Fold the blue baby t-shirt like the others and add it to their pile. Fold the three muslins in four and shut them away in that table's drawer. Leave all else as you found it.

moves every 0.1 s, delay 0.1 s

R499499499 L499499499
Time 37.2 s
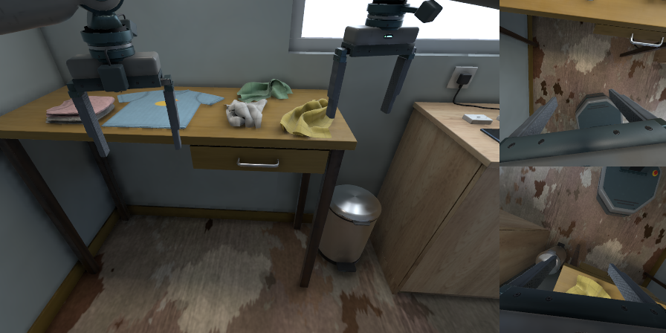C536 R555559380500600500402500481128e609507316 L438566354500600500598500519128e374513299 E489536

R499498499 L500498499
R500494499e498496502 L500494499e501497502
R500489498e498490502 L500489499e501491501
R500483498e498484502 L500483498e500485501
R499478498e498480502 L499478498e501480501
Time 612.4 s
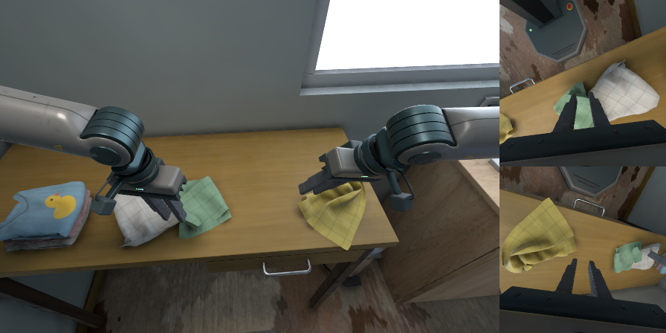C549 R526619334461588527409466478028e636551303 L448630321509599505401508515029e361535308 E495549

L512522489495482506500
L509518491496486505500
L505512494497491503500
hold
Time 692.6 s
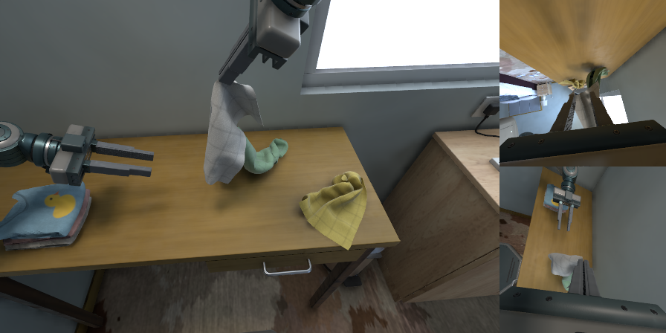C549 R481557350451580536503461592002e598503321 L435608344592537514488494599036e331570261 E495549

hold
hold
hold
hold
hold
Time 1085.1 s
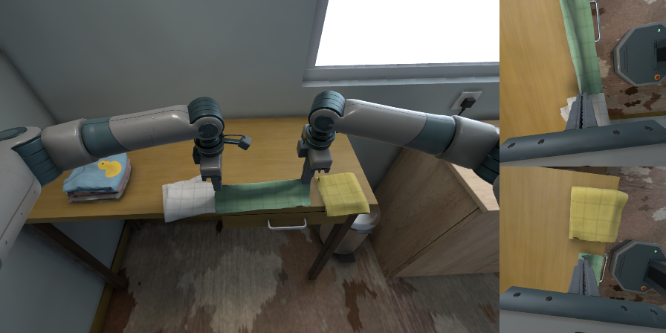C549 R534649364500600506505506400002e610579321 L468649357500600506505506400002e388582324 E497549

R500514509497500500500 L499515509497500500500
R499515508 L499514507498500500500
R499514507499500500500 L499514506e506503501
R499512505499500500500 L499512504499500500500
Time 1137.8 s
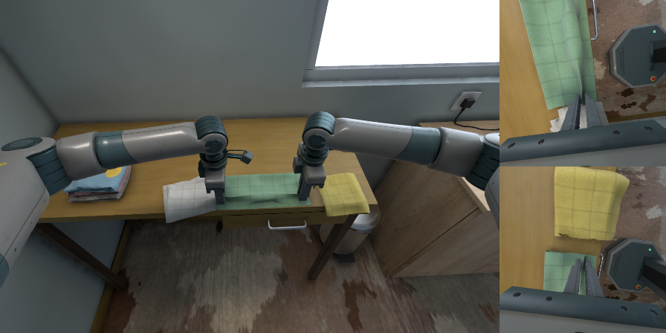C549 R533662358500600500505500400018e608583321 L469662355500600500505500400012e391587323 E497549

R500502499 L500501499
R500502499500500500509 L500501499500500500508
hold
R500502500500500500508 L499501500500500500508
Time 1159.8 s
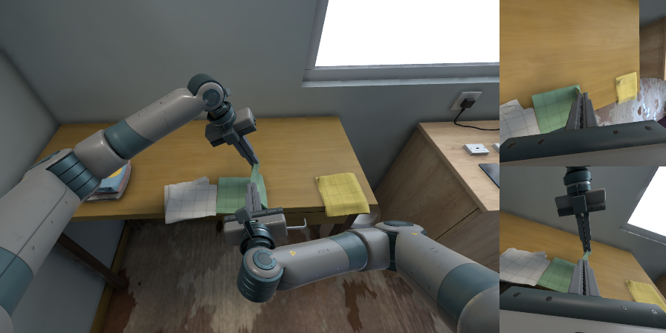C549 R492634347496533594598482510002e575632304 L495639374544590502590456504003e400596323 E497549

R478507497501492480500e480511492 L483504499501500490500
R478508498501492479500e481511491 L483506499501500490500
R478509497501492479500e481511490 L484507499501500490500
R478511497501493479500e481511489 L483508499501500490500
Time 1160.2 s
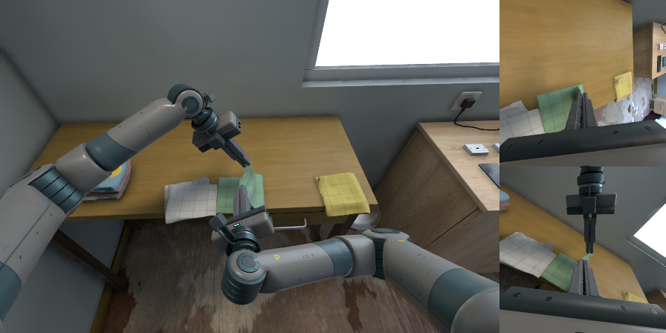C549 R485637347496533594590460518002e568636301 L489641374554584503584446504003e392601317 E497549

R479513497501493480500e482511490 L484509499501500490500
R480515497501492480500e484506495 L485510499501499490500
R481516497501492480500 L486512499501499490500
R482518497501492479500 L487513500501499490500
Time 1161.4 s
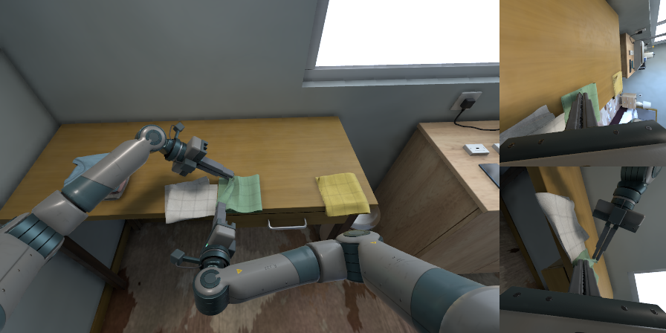C549 R470658347497532595541414531002e555638301 L477656373578562503562422503003e380617299 E497549

R500503496499498499500
hold
L502499501500499500500
R500502497
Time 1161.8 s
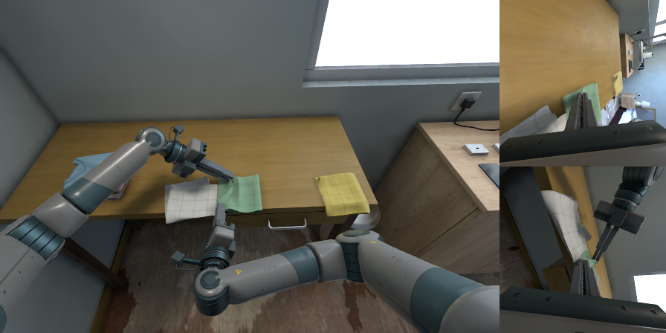C549 R470658347496532595539413531002e555638301 L477657373578562503562422502003e381618298 E497549

hold
L501498500500499499500
L498499500501499497500
L496500500501499495500
L494501500501499494500
L496499500500500495511
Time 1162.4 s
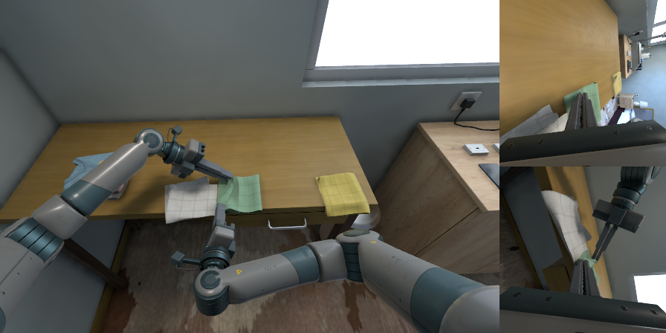C549 R470658347496532595539413531002e555637301 L476657373580560504560420502003e380619297 E497549

L500497500500500497500
L504494499500500499519
L505493499
L501492498500500500504e497495503
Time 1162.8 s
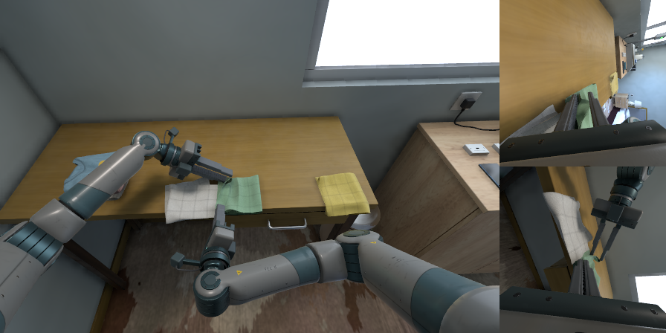C549 R470659346496533594538413532002e555638301 L475657374583556504556417502030e380620296 E497549

L494492499
L486492498
L480492498
L474489498
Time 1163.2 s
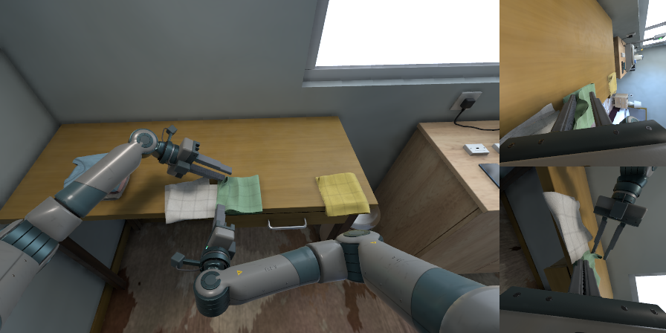C549 R470659346496533594539414532002e555638301 L474654373583556504556417503034e378618296 E497549

L471486498
L476486497
L485491498
hold
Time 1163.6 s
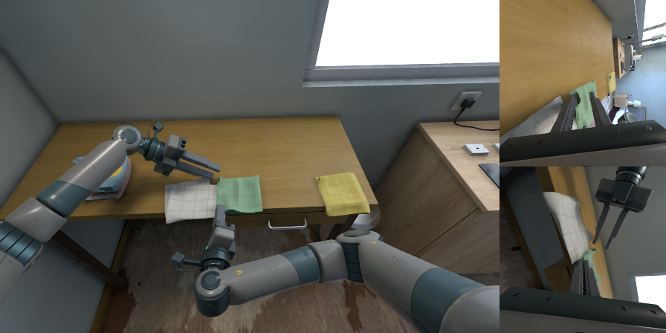C549 R470659346496533594538414532002e555638301 L464651373583556504556417503034e372615293 E497549

hold
hold
hold
hold
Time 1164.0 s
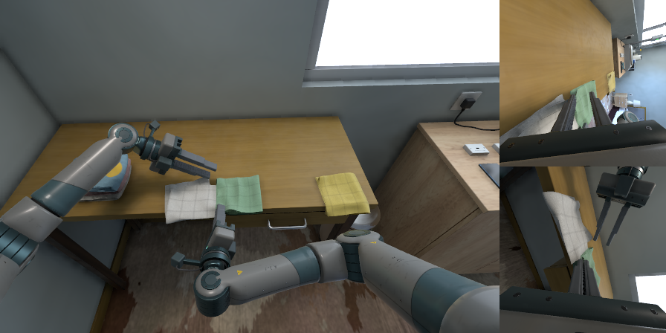C549 R470659346496533594539414532002e555638301 L463650373583556504556417503034e371615293 E497549

L502499499
L503499499
hold
hold
hold
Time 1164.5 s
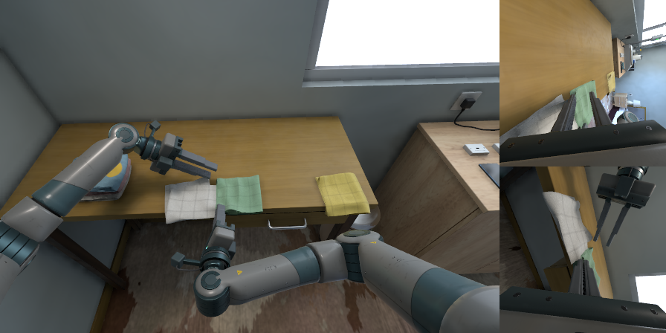C549 R470659346496533594539414532002e555638301 L463650373583556504556417503034e372615293 E497549

R502495500500500500512
R503492501500500500524
R504489502
R504490501
R504493497
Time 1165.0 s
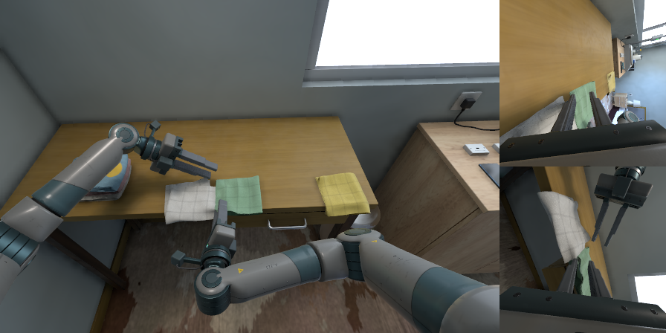C549 R470657347496533594538414532026e556637302 L463650373583556504556417503034e372615293 E497549

R503496493
R502498488
R502498484500500500503
R504495479
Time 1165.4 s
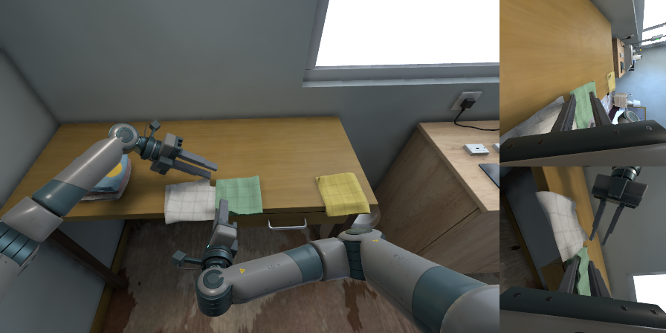C549 R471655345496533594538414532026e556637302 L463650373583556504556417503034e372615293 E497549

R506493477500501501500
R508493482500502504500 L499498499500500502500
R509495489500503507500 L497497499500500504500
R511496495499505511500 L495495499500500507500
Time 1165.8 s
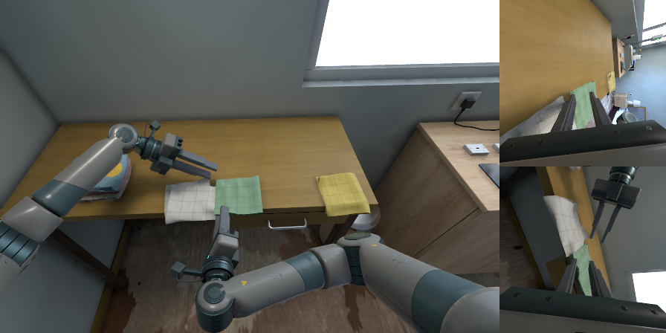C549 R473654338496534594540414533029e556639299 L463650373582556504556417503034e371615293 E497549

R513497496498507515503 L494495499500500509503
R515497495497509519500 L492494499500500511500
R517497495497509521500 L490493499500500511500
R518497494497509522500e517516471 L489493499499500512500
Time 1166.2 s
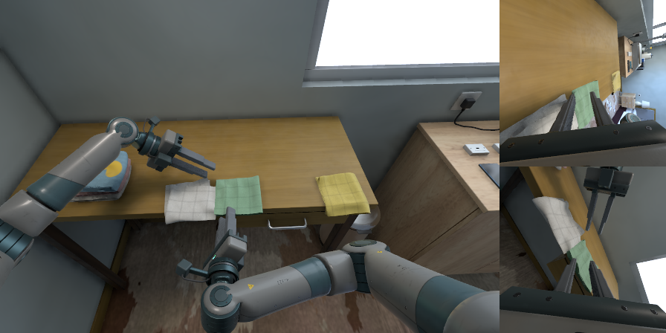C549 R476653337497535594555423531032e559641296 L461648373577564504564423503037e370611295 E497549

R518496495497510522500e517520460 L489493499499500512500
R518496494497510522500e515521455 L490492499499500513500
R519496495498510522503e514520453 L490492499499500513503
R519497495498510522500e514516460 L490493499499500512500
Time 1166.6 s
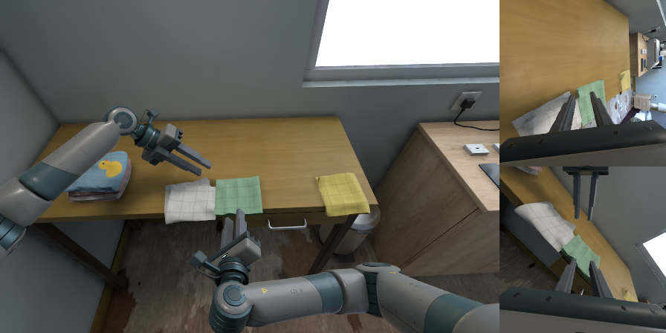C549 R482652335498539592577441526032e565647284 L457646373567574503574433503037e368605298 E497549

R519497495498510522500 L489493499500500512500
R518496495497510522500 L489493499500500512500
R518496494497509522503 L489493499499500513503
R518496495497509522500 L490493499499500513500
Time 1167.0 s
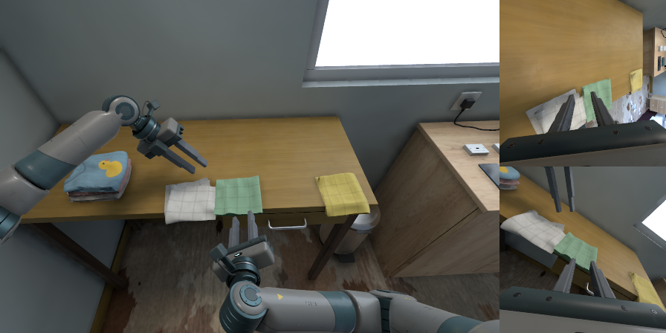C549 R488651334498542591592465518035e569652272 L453644373556583503583444504040e367600301 E497549

R519497495497510521500 L490493499499500513500
R517497495497510521500 L491493498499500512500
R516496495498509519500 L491493499500500511500
R513497495498507516500 L492494499500500509500
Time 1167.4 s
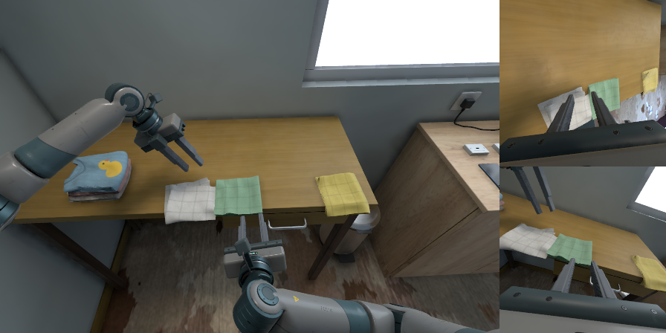C549 R494650332497545589599490508038e573653265 L449642373543590502590457505043e368595305 E497549

R511497496499505512500 L494495499500500507500
R506498497499503508500 L496497499
R503499499
R502499499500501501500 L500499499500500501500
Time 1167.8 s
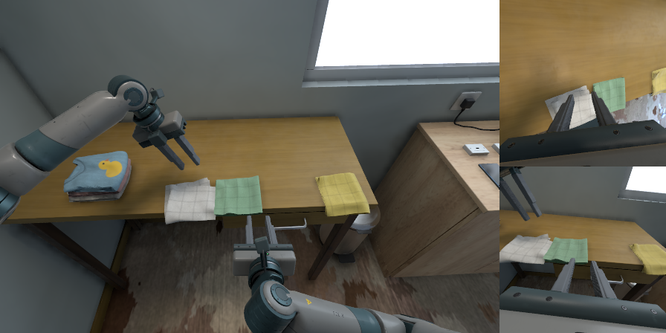C549 R498650331496546589600506501038e577654260 L446641373535594502594465505043e369592308 E497549

L500499499
hold
hold
R500500499
R499500500500500500497 L501499499500500501497
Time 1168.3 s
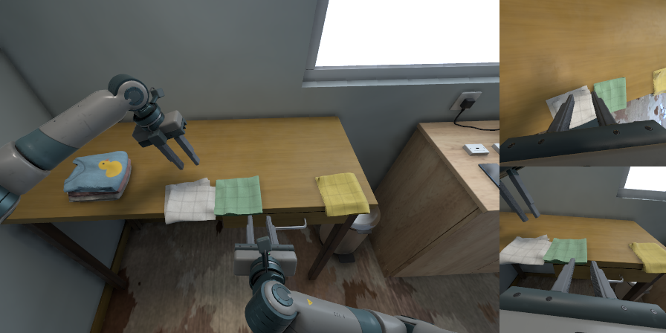C549 R498649331496546589600507501038e577654260 L446641373534594502594466505043e369592308 E497549

R490499505498500499500 L503501497500499503500
R481499512495499499492 L505503494500497506494
R471499520492499498500 L507507491500495509500
R465499524489498497493 L508511490500494511494
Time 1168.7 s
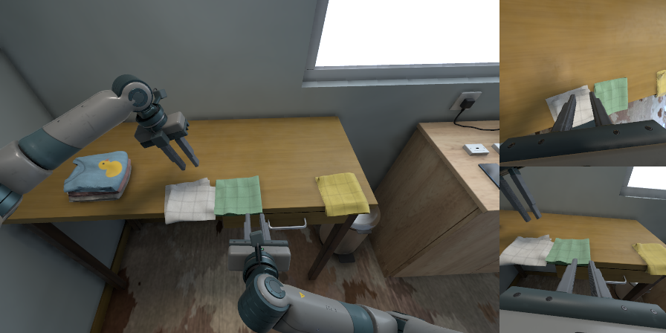C549 R494650334496549587600506501027e573654262 L447642372530595503595470507034e370592309 E497549

R463499526488498497500 L509516490500494512500
R463499526488498497495 L508519490500494513494
R466503527491499498500 L508522491500494514500
R469508526494499499500 L509523492499495514497e523504513
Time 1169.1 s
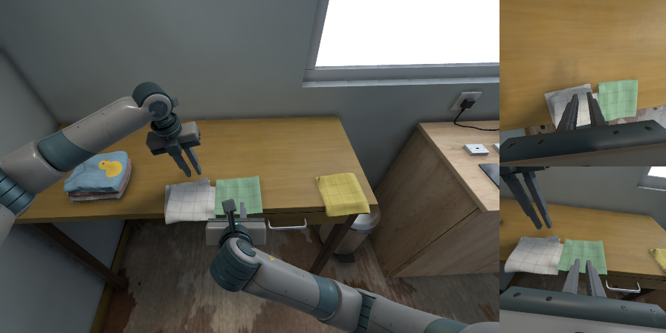C549 R481650343497560580600502502015e557653273 L450648369516599504598484514022e374593311 E497549

R475515523 L508524495499496512500e522504512
R480518519 L507522496500498510500
R488514512 L504515497500499507500
L502507498
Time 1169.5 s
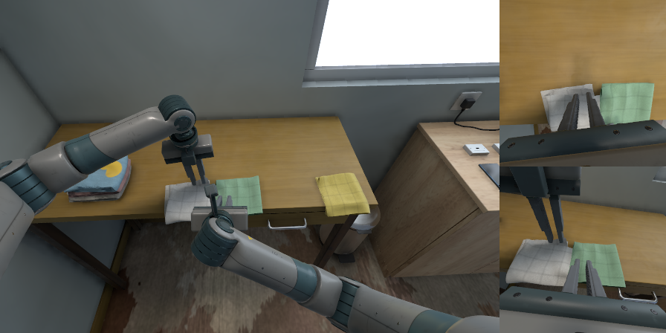C549 R473655351497563577600502502015e547651278 L452656367502600504598498518019e381594315 E497549

hold
hold
hold
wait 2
R502499499
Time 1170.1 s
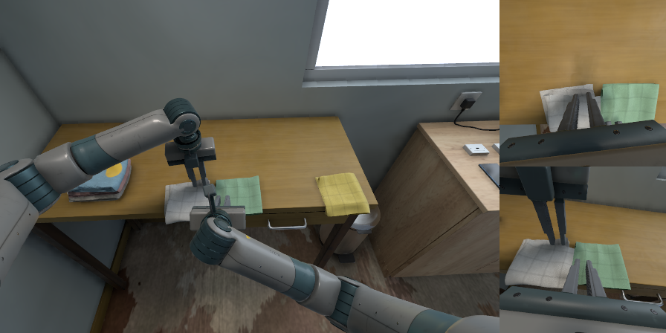C549 R472656352497563577600502502015e547651278 L452657367500600504598500518019e383595316 E497549

hold
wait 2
R501500499 L501500501
L501500503
R501501499 L501501505
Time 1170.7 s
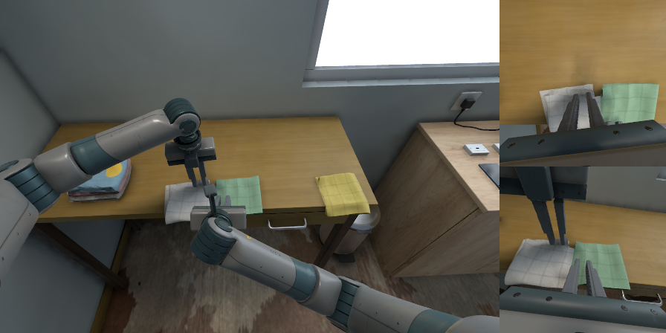C549 R472656352497563577600502502015e547651278 L452657367500600504598500518019e383595316 E497549

R501502499 L501502507
R501503498 L501502508
R501503498 L501502509
R501503499 L500502509
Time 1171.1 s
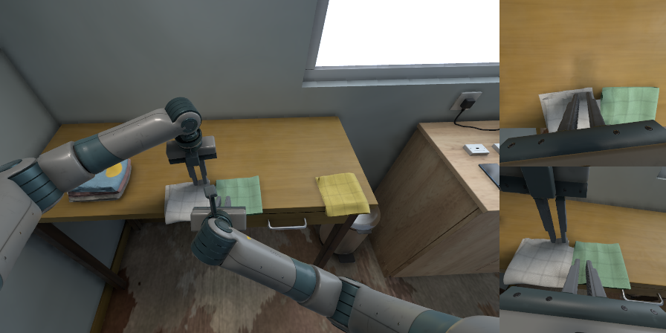C549 R472657352497563577600502502015e548651278 L452658369500600504598500518019e384595316 E497549

R501502499 L500503509
R500502499 L500504508
R500502499 L501504508
R500503499 L501505506
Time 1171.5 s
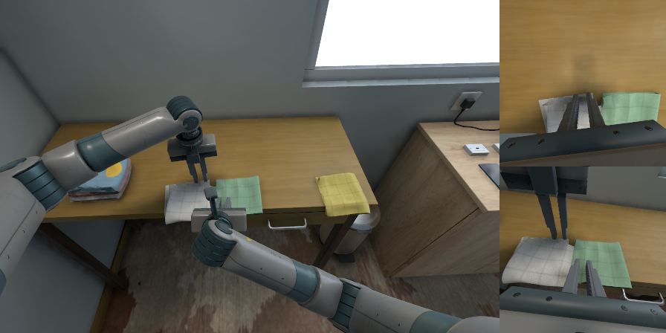C549 R472658352497563577600502502015e548651278 L452659373500600503598500518019e386595317 E497549

R501503499500500500497 L501506505
R501502499500500500496 L500506502
L500505501
R501501500
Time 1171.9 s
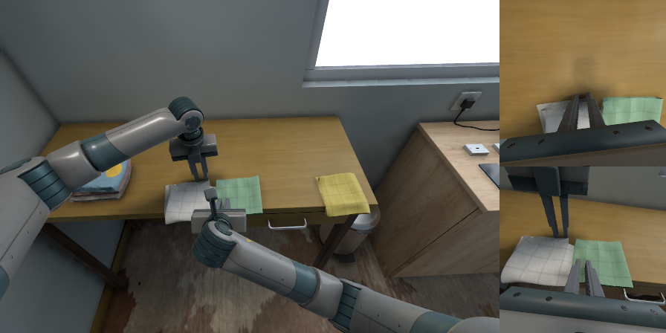C549 R472659352497563577600502502012e548651277 L452662375500600504598500518019e387596318 E497549

hold
hold
hold
R501501499500500500503
hold
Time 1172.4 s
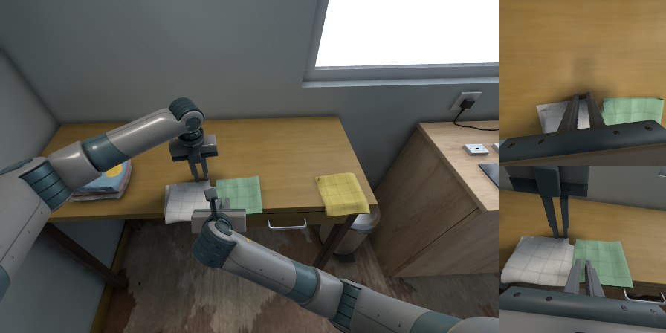C549 R472660352497563578600502503012e548651278 L452662375500600504598500518019e388596318 E497549

hold
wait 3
L501502498500501500500
L502502497500502500500
L504502496500503500500
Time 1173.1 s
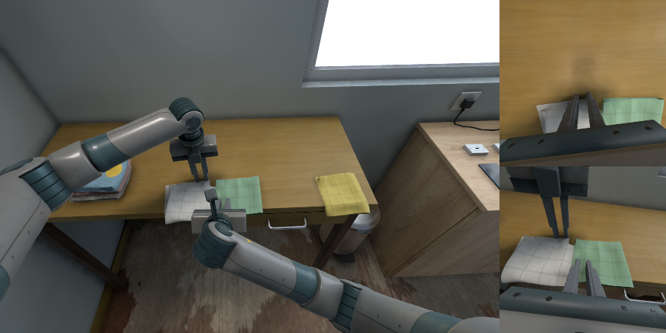C549 R472659352497563578600502503014e549651277 L452662375499600503598500518019e388596318 E497549

L505502495500503500500
L506502494500504500500
L506502493500504500500
L506502493500504499500
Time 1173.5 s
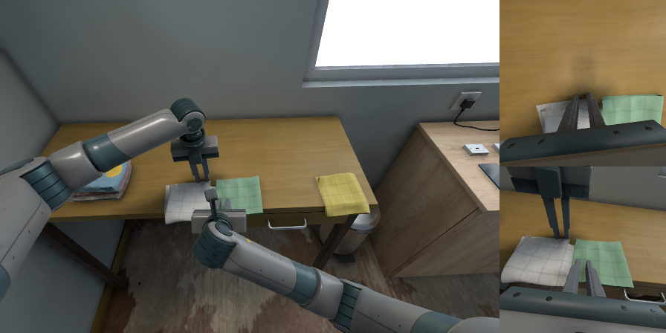C549 R472659352497563578600502503014e549651277 L453662374499600504599500514019e388596318 E497549

L505502494500503499500
L504502495
L503502496500501500500
hold
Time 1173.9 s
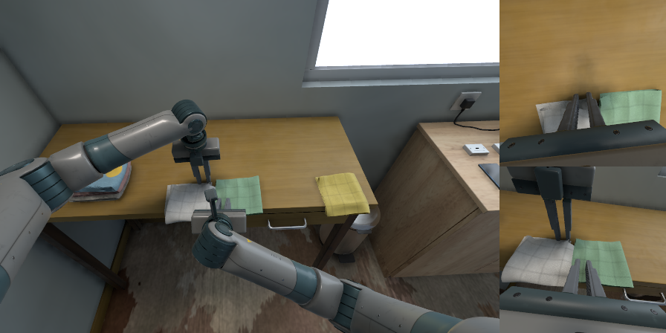C549 R472659352497563578600502503014e549651277 L454662373500600504599500511019e388596318 E497549

hold
hold
hold
hold
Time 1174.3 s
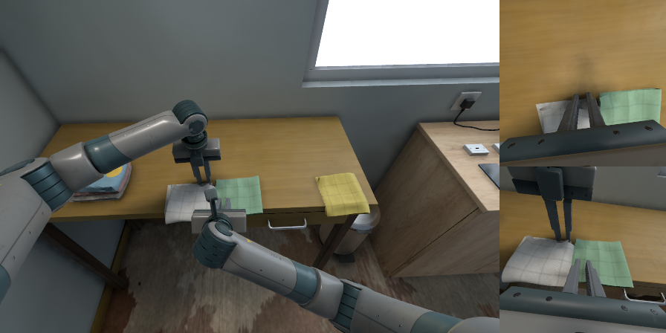C549 R472659352497563578600502503014e549651277 L454662373499600504599500510019e388596318 E497549

hold
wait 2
R501499499 L501502499
R502497499
R502495499 L500502500500499499500
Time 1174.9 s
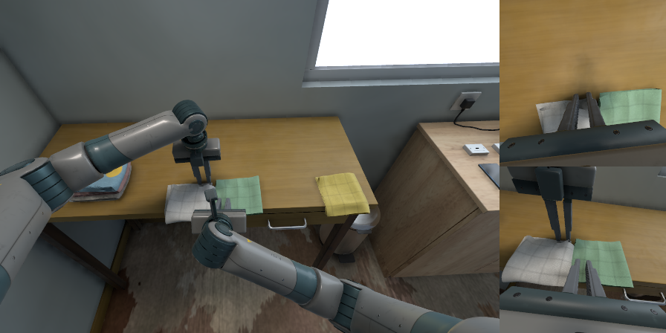C549 R472659352497563578600502503014e549651277 L454662373499600504599500510019e388596318 E497549

R502493499
R501491499 L499502500
R501489499500500500503 L499502501500499500500
R502489499 L498502501500498500500
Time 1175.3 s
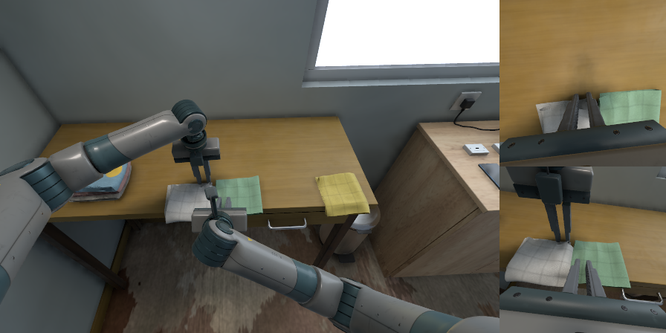C549 R472657352497563578600502503015e548651278 L454662373500600504599500511019e388596318 E497549

R502489499499501501500 L498502502
R502490499496503504500 L498502501500498500500
R501490499492505507500 L498502501
R502491499488508510500 L499502500501499500500
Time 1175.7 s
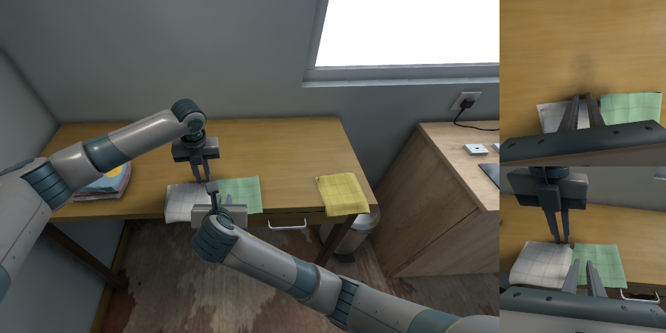C549 R473654351496565576600505501018e547651279 L454662374500600503599500513019e388596318 E497549

R501492500486510513503 L499502500501499500500
R501492500484511514500 L499502500
R501492500484511515500
R501492501484511515500 L499502500
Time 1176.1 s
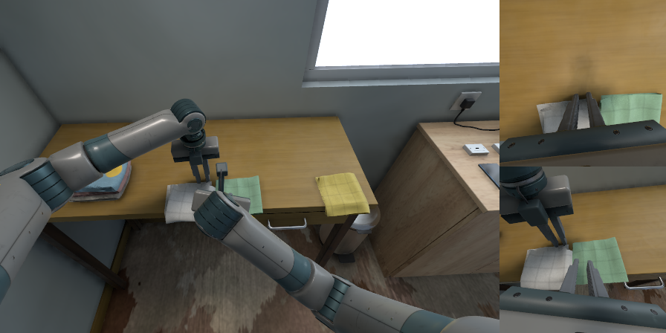C549 R473651352494576564597519487021e540650279 L453662374500600504599500514019e388596318 E497549

R501493501484512515500 L499502500500499500500
R501493501484512515500
R501494501484512514503e486492510 L499502500
R501494502484511514500e489492512 L499502500
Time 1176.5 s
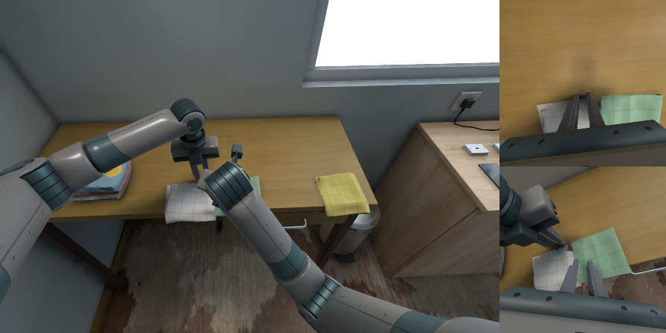C549 R473649352487586550590532470021e532649279 L453662374500600503599500515019e388596318 E497549

R501495503484511514500e499491519 L499502500
R501496502484511515500e518489529 L499502500500499500500
R501496502485511514500e524489530
R502497502484511514500e518491522
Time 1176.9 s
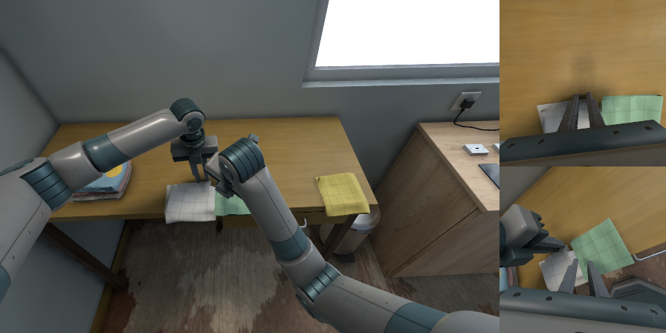C549 R473648353477591536579539452024e531646285 L453662375500600503599500515019e388596318 E497549

R501498501484511515503e508495511
R500498502484511515500e508496509
R499499502484511515500e513496510 L499501499
R497500503484511515500e518496511 L499501500501499500500
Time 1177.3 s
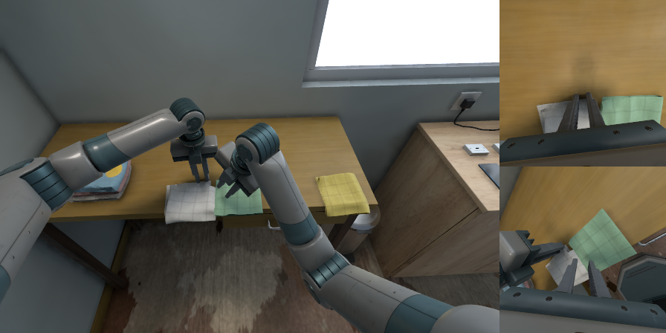C549 R473647354465591522564540435027e536643291 L453662375500600503599500516019e388596318 E497549

R496501503484511515500e520496511
R494501503484511515500e522496510
R493501503484511515500e523497509
R491501503484511516500e523497507
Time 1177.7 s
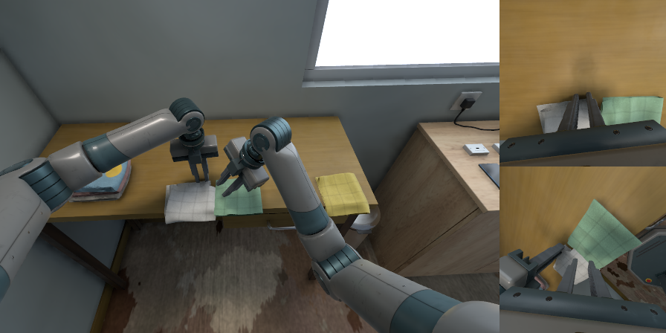C549 R471648355452587510548536420027e542642294 L452662375500600504599500517019e388596318 E497549

R491502504484511516500e524497506
R490502504484512515500e520498503 L499502500
R490502504484512515503e509502497
R489503503484511515500
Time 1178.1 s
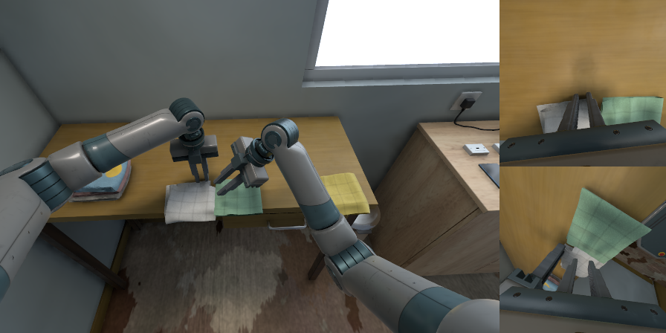C549 R468649356438578502530526408027e550641296 L452662375500600504599500517019e387596318 E497549

R489503503484511516500
R489504503484511515500
R490504503484511515500
R490503503487510513500 L500501499500499500500
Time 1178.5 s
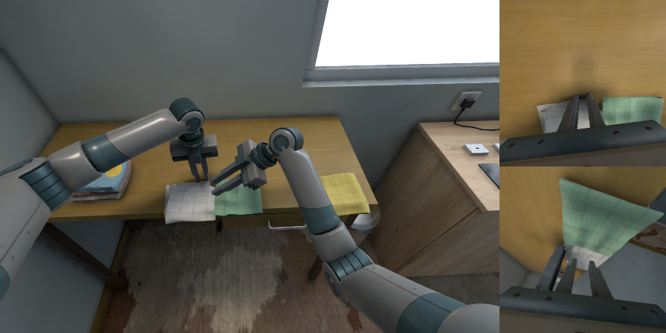C549 R464650358425566497514512402030e549644292 L452662375500600504599500517019e387596318 E497549

R491504502490508510500
R491504502
R491504501
R492504501
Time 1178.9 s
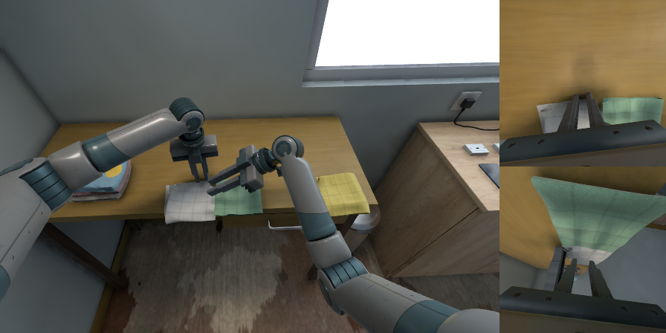C549 R461651359418557497505502400030e545646288 L452662375500600503598500518019e388596318 E497549

R493504501
R494504501500500500500
R495504501
R495504500
